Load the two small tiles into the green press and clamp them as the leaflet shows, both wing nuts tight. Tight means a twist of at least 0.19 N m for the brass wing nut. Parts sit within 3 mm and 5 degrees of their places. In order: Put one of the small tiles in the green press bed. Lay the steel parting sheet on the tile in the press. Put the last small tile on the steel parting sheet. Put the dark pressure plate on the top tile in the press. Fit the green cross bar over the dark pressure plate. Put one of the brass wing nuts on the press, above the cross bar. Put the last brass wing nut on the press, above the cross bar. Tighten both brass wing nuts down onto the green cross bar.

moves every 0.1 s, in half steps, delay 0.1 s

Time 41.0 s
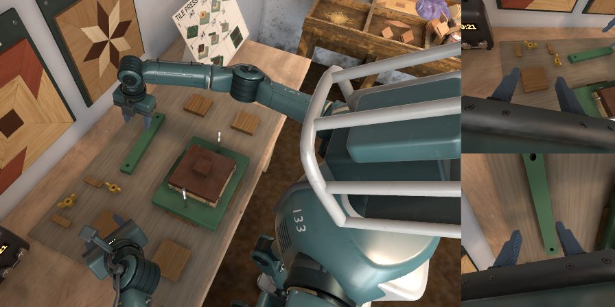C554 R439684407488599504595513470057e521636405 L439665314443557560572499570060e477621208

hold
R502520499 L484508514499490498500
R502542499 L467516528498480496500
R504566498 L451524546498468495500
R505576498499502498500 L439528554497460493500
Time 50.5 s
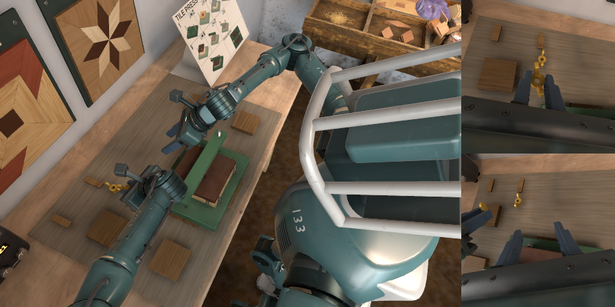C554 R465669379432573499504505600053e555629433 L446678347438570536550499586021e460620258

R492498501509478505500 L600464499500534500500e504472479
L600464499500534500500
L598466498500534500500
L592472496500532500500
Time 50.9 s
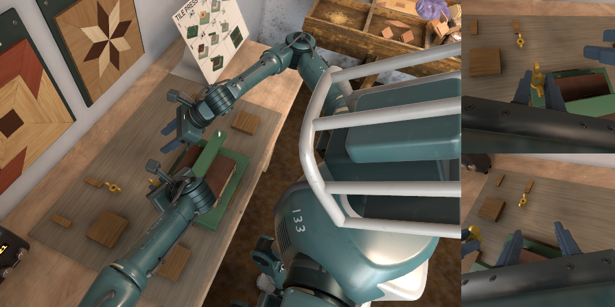C554 R464669379430571493490500599053e558629434 L467670346450570551570499571021e461614254

L572484499500524500500
L548500498499516498500
L522504501
L507502501500504500500
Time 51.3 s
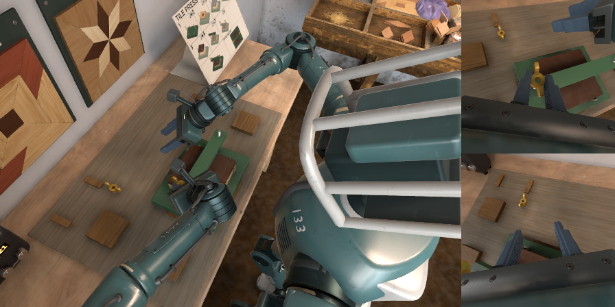C554 R464669379430571493490500600053e558629434 L480668345458570558581499559021e462612253

hold
hold
L502512499
L504522498
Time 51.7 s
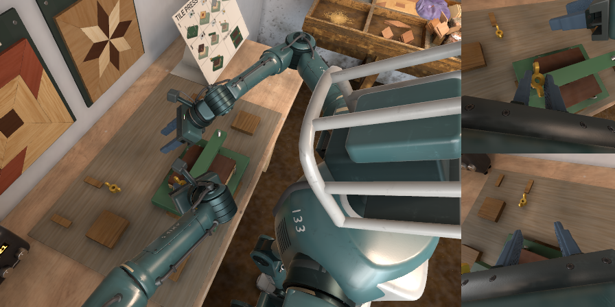C554 R464669379430571493490500600053e558629434 L481668345459570558581500558021e462612253

L504528498
L502524499
L502516499
hold
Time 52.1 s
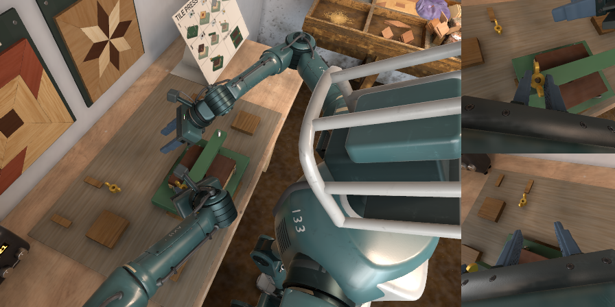C554 R464669379430571493490500600053e558629434 L481673345458570558581500559021e461615255

R500500500
L503500501
L503500501500500500522
hold
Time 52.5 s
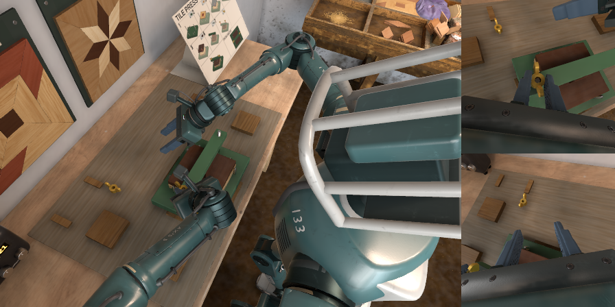C554 R464669379430571493490500600053e557629434 L481674345458570558581500559022e461616255

hold
hold
L500496500
L500482500
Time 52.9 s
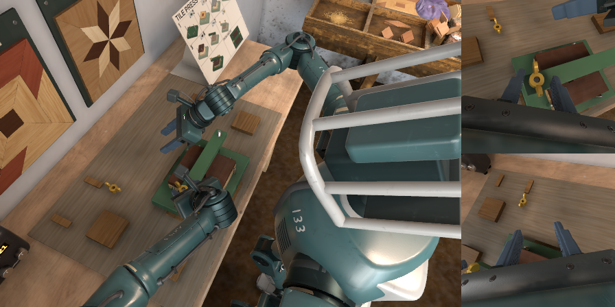C554 R464669379430571493490500600053e557629434 L481673345458570558581500558043e461616255

L494466496
L476454480503498501500
L454454461506494504497
L431470443507492506500
